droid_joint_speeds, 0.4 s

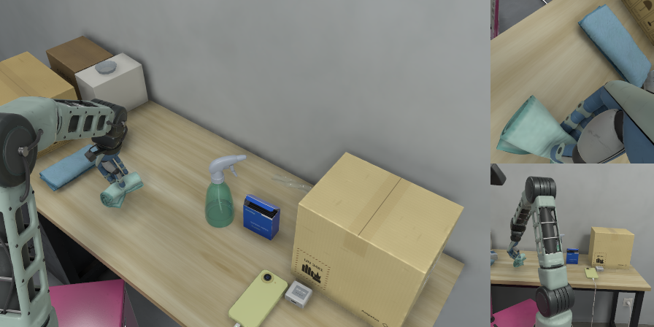R joints -81 15 -6 112 13 49 -71, 379 424 76, 35 -31 -88, -65 60 -47, 10, tips 13 22 105, 18 46 106, 3 45 106, -11 40 102, -24 40 92. Camera 618 -476 976, 9 72 -69, 99 -12 0

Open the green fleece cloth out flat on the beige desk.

[-0.39, 0.26, -0.17, -0.16, -0.49, 0.16, 0.53, 1.00, -0.002, 0.005, -0.002, 0.000, 0.000, 0.000, 0.000, 0.000, 0.002, 0.000, 0.000, 0.000, 0.000, 0.000, 0.000]
